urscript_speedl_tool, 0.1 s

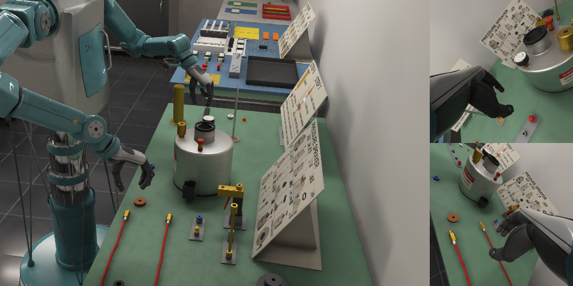R -180 688 998, 0 100 0, 91 0 41, 40, tips 15 19 124, 24 74 125, 6 74 125. L -6 655 1508, 4 100 -1, -90 4 43, 23, tips 15 -20 124, 15 -72 126, 6 -43 74. Base. Camera 868, 3 48 88, 100 -6 0

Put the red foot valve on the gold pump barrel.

speedl(in_tool([0.000, 0.000, 0.000, 0.00, 0.00, 0.00]), a=5) # right
rq_move(148) # right
set_thumb([0.000, 0.000, 0.000]) # right
set_index([0.000, 0.000, 0.000]) # right
set_middle([0.000, 0.000, 0.000]) # right
speedl(in_tool([-0.030, 0.032, 0.169, 0.00, 0.00, 0.00]), a=5) # left
rq_move(209) # left
set_thumb([-0.002, 0.040, -0.001]) # left
set_index([0.001, 0.025, -0.010]) # left
set_middle([0.000, 0.000, 0.000]) # left
set_base([0.000, 0.000, 0.00])
